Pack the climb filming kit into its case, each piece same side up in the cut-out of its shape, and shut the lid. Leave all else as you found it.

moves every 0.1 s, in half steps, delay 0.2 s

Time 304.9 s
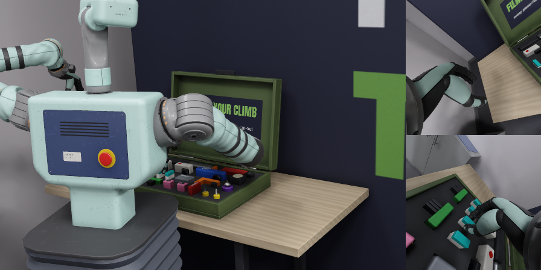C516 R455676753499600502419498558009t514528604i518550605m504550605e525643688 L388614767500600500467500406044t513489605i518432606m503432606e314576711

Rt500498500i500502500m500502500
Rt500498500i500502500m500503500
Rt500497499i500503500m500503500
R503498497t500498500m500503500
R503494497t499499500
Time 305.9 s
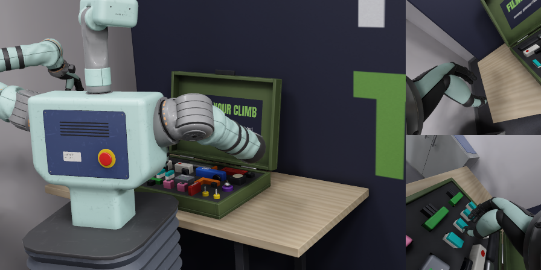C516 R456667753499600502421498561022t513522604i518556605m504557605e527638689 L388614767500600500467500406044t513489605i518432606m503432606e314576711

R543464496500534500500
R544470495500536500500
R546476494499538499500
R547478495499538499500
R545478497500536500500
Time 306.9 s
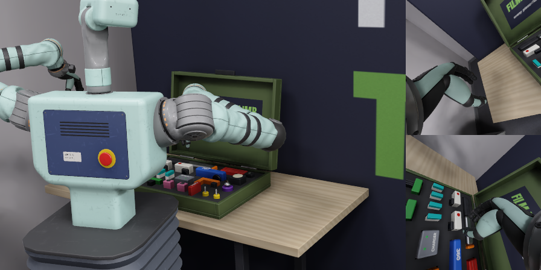C516 R480653752500600502478498598024t513521604i517558605m504558605e541629683 L388614767500600500467500406044t513489605i518432606m503432606e314576711

R544478495500538500500
R544478495500538500500
R544480495499536499500
R543486496499536499500
R540496496500534500500
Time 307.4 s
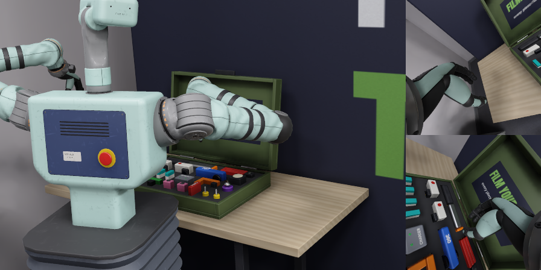C516 R493647751500600500514500599024t513521604i517558605m504558605e545622681 L388614767500600500467500406044t513489605i518432606m503432606e314576711

R529504496500524500500
R517512495500512500500
R509508498500506500500
hold
hold
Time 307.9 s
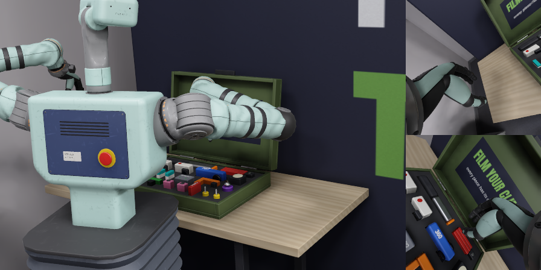C516 R499649751500600500533500594024t513521604i517558605m504558605e547621680 L388614767500600500467500406044t513489605i518432606m503432606e314576711

hold
hold
R499498496
R497498497
hold
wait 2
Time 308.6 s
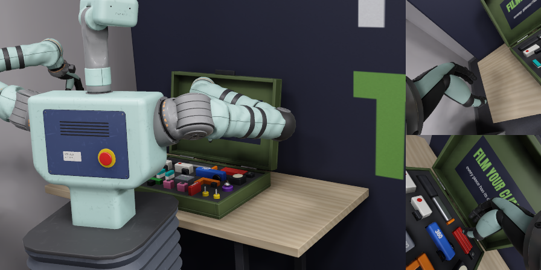C516 R499649751500600500533500594024t513521604i517558605m504558605e547621680 L388614767500600500467500406044t513489605i518432606m503432606e314576711

B496500503
B484502511
B469504522
B457505530
B451505534
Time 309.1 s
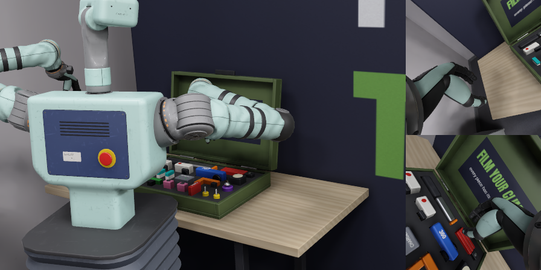C516 R493650749499600499530501595024t513521604i517558605m504558605e542621678 L382615761499600499470499405044t513489605i518432606m503432606e308576700

B452505532
B461504526
B477503516
hold
hold
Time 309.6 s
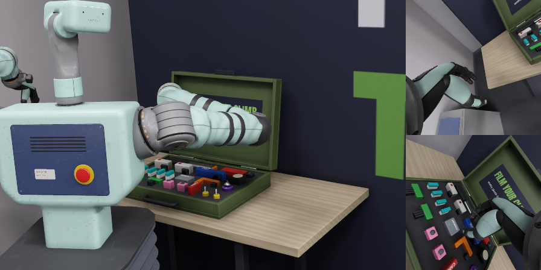C516 R471648731500600501520499598024t513521604i517558605m504558605e530621670 L359613731501600501480501402044t513489605i518432606m503432606e295576670

hold
hold
hold
hold
hold
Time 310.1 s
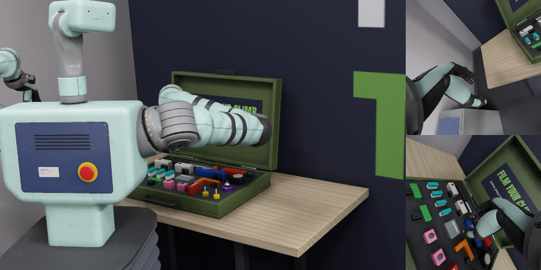C516 R472649733500600500519500598024t513521604i517558605m504558605e529621670 L360614734500600500480500402044t513489605i518432606m503432606e294576667

hold
hold
hold
R503478497503502500500
R506454500504504502500
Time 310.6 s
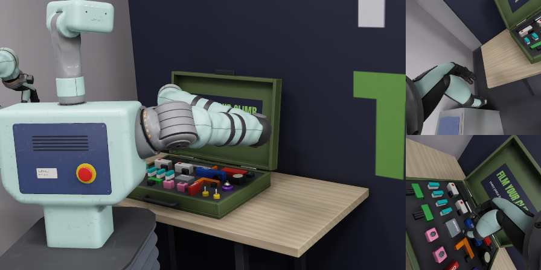C516 R472649733500600500520500598024t513521604i517558605m504558605e529621670 L360615734500600499480500402044t513489605i518432606m503432606e294576668

R511428509506506503500
R516410518508508503500
R521402527510510505500
R524402529511510506500
R530404533511512506500
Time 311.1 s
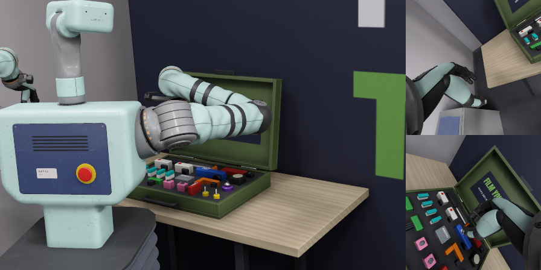C516 R475629738497600506526495596024t513521604i517558605m504558605e530610672 L360614733500600500480500402044t513489605i518432606m503432606e294576668

R535408539511512506500e492466512
R539416546513512505500
R543424553513512505500
R549432560513514505500
R553444565514514506500
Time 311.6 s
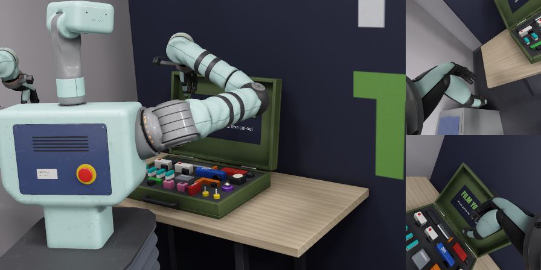C516 R485605751492598517537487592024t513521604i517558605m504558605e528599675 L360614733500600500480500402044t513489605i518432606m503432606e294576668

R558456569515512505500
R562468574515512505500
R563480575514514504500
R560490575514514504500
R555496569511510503500
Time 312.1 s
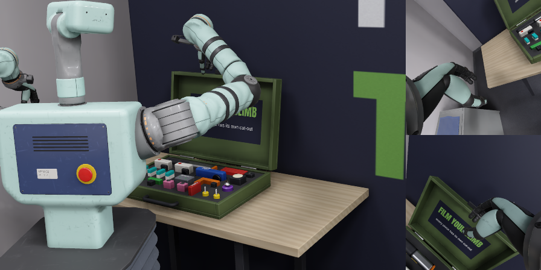C516 R501595772490595529549480585024t513521604i517558605m504558605e522596680 L360614733500600500480500402044t513489605i518432606m503432606e294576667

R547502558510508502500
R536504543510508502500
R526504528
R517504519504502499500
R512502511504502499500
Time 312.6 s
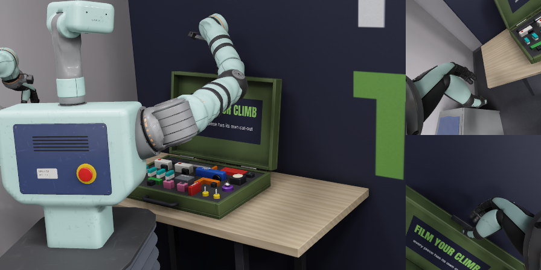C516 R512595787489593536556476579024t513521604i517558605m504558605e514592685 L360614734500600500480500402044t513489605i518432606m503432606e294576667

R506500503503502500500
hold
hold
R502498496
hold
hold
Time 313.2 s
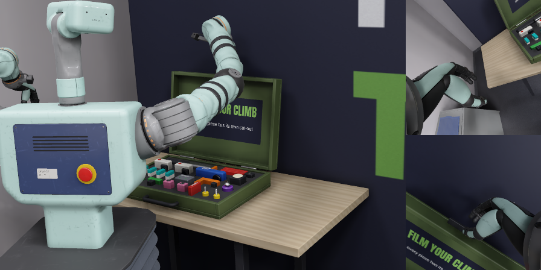C516 R514596789489592538557474578024t513521604i517558605m504558605e513592686 L360614733500600500480500402044t513489605i518432606m503432606e294576667

hold
R500496494
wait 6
R501514501
R501528507t500503500i500498500m500498500
R501530507t500505500i500492500m500492500
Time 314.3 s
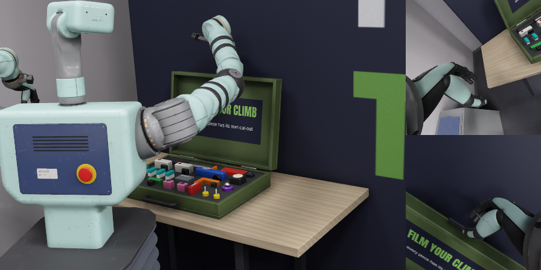C516 R514597789489592538557474578024t513521604i517558605m504558605e513593686 L360614733500600500480500402044t513489605i518432606m503432606e294576667

R501526504i500490500m500496500
R500514500t499504500i500495500m500495500
Rt499502500i500496500m500496500
Rt499501501i500499500
Rt499501501i500499500
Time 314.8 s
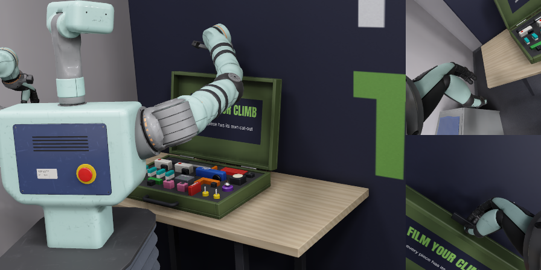C516 R514602791489592538557474578010t514529604i518551605m504552605e512595686 L360614733500600500480500402044t513489605i518432606m503432606e294576667

Rt500503499i500494498m500498499
Rt501515493i499486494m500494497
Rt503525486i499479490m500491495
R503498497t502522489i499482492m500492496
Rt502523488i500481491m500492496
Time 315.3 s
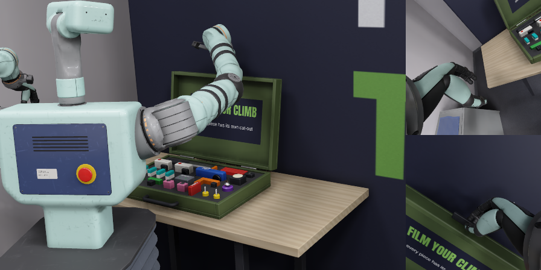C516 R514603791489592538557474578003t514532603i518548605m503547604e512595686 L360614733500600500480500402044t513489605i518432606m503432606e294576668

R502496496t502524488
R494494487504500496500t502521490i499483492m501493497
R487490474510500493500t501516493i501486494m501495498
R472488455516500491500t501511496i501489496m501496498
R458486436521500484500
R448488425524500481500t500512495i498488495e549538458
R444494421525500483500t500513495e540532464
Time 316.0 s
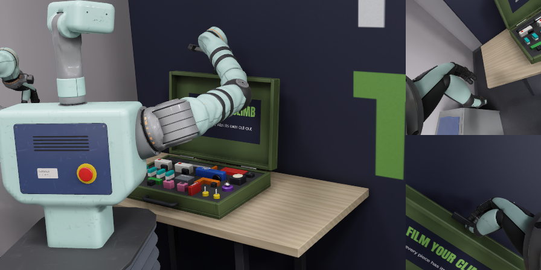C516 R510601786494589544555466576003t514532603i518548605m504548604e519600682 L360614734500600500480500402044t513489605i518432606m503432606e294576667

R443502419525500483500
R445508418525500483500t500515494i500486495m500495498
R446514419524500481500i500486494
R446520422524500481500t500517493i500485494m500494497
R446528422522500483500t500516494
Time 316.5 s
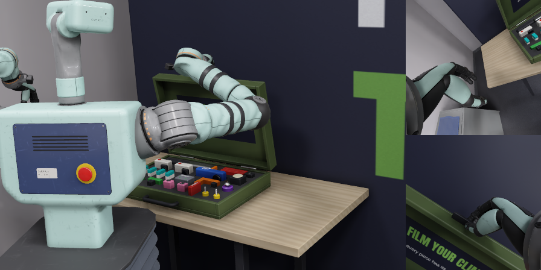C516 R494601764510574566546437563003t514532603i517548605m504548605e530614671 L360614733500600500480500402044t513489605i518432606m503432606e294576667

R450534424521500484500t500515494i500487495m500495498e495550486
R450540427521500484500t500514495i499488495e491550487
R451546431521500484500t499513496i498489496m500496499e485554487
R454552434519500485500t499511496i498490496m500497499e481556485
R455558436519500485500t499510497i499492497e480554483
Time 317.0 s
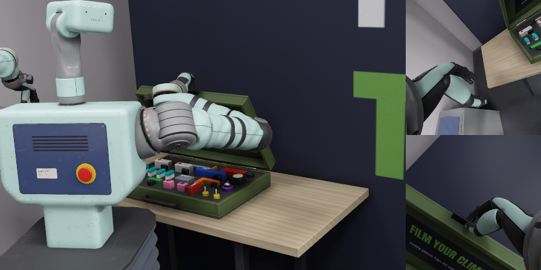C516 R479610743520556581534419547003t514531603i519547605m504547605e528629667 L360614733500600500480500402044t513489605i518432606m503432606e294576668

R459564440519502485500t499507497i499493497m500498499e480552483
R462568446518502487500t499506498i499495498m500499499e478550482
R464574449515500487500t499505499i499496499e478548479
R467578452515500487500t499507498i500496499e480544478
R471580456513500488500t500511496i500493497m500498499e477542478
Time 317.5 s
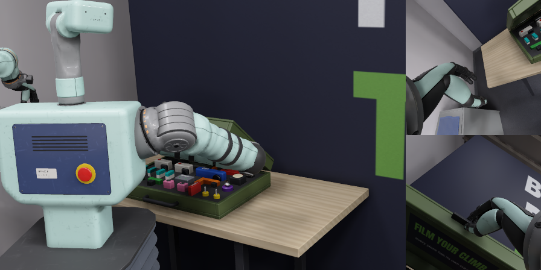C516 R467627727526537589524408531004t514530604i517547605m504547605e522643662 L359614733500600500480500402044t513489605i518432606m503432606e294576668

R474584462513500488500t500510497i500494498e476542476
R476588465513500491500t499509497i500494498m500498500e473544473
R479588468512500492500t500510497e470542473
R483584475510502491500t500509497e472536475
R488576481508500490500t500508497i499496498e473532476
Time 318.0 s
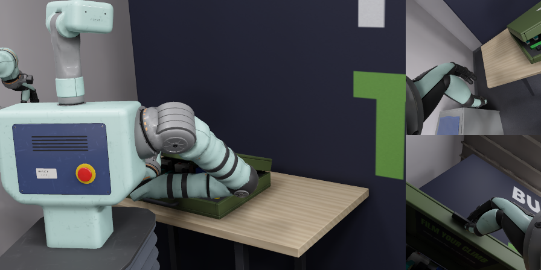C516 R459649715529522593515403519004t514530604i518546605m504547605e516655654 L360614733500600500480500402044t513489605i518432606m503432606e294576668

R492562485506500495500t499507498i500497499m499499500e478526479
R496550490504500496500t499506498i500499500
R496538493503500497500t500506498
R497530494503500497500t500506498m500501500
R500526494t500504499
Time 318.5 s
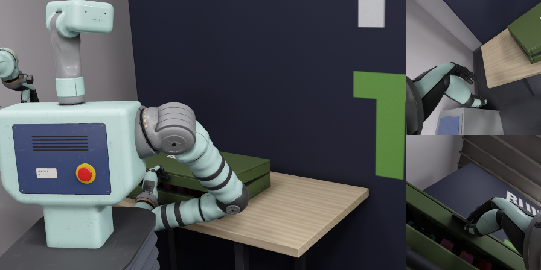C516 R456666711530514594509401511005t513528605i518546605m503546605e510661649 L360614734500600500480500402044t513489605i518432606m503432606e294576668

R502524496i500499499
R501520499499500499500i499496498m500497499
R500512500501500499500t500505498i499495498m500497499
R501508499t501507498i499492498m500495499
Rt501508497i499488496m501493497
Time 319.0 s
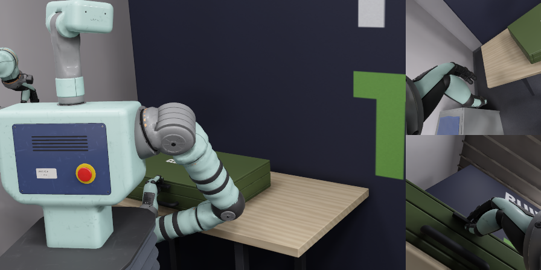C516 R456673710530511595507401509006t513531604i518549606m503549605e507664647 L360614733500600500480500402044t513489605i518432606m503432606e294576668

R504498502t501510497i499486495m501491497
R504494502t501507497
Rt501507498i500488496m500492497
R503496500t501506498i500491497m500494498
Rt500505498i500492497m500496498
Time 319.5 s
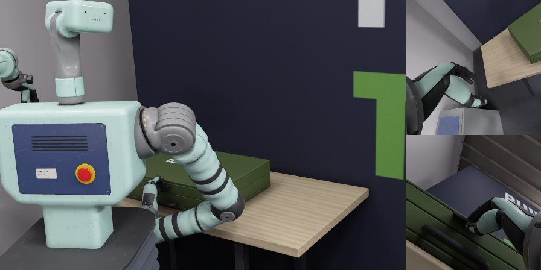C516 R455673710530511595507401509004t513533603i517548606m503549606e507664647 L360615733500600500480500402044t513489605i518432606m503432606e294576668

Rt500504499i500494498
Rt500503499i500496499m500498499
R503498500499500501500t500501500i500499500m500499500
R501496499t501500500i500501500m500501500
R495496488t500499500i500501500m500501500
R490490477t500499500i500502500m500502500e496502498
